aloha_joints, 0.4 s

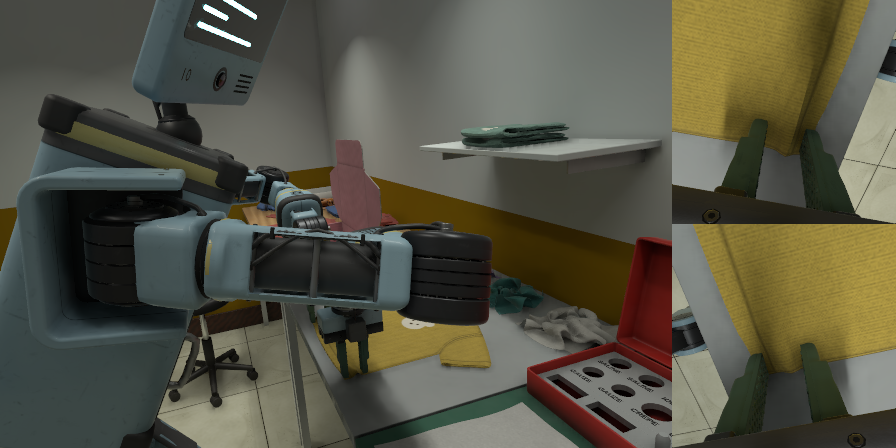R joints 110 25 -105 122 74 -78 10, 354 -67 15, -1 1 -100, 100 -2 -1, 27. L joints 110 46 -107 131 71 -77 -3, 353 177 15, -1 0 -100, -100 1 1, 27. Torso joints 395. Base. Camera 156 -747 466, 26 94 -24, 95 -29 -10
[1.915, 0.808, -1.867, 2.282, 1.237, -1.338, -0.050, 0.25, 1.912, 0.443, -1.839, 2.126, 1.288, -1.353, 0.174, 0.25, 0.395, 0.000, 0.000, 0.000]

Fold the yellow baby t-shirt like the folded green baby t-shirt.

[1.915, 0.804, -1.863, 2.261, 1.245, -1.335, -0.067, 0.15, 1.912, 0.443, -1.837, 2.107, 1.295, -1.349, 0.154, 0.13, 0.395, 0.000, 0.000, 0.000]
